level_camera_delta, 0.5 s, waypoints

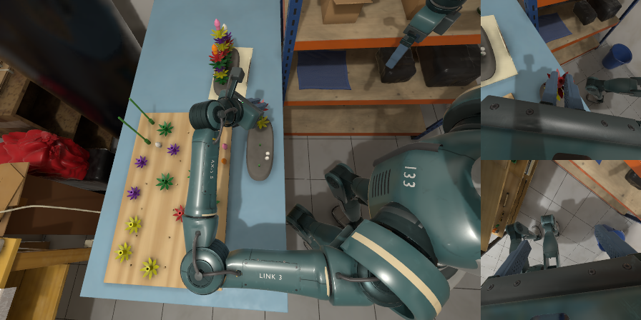R 404 481 472, 0 100 0, 74 0 68, 110. L 9 522 351, 53 65 55, 72 -1 -69, 12. Base. Camera 681, -8 94 33, 100 9 0

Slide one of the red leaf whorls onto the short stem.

R500500500500500500500 L503513502500500500488
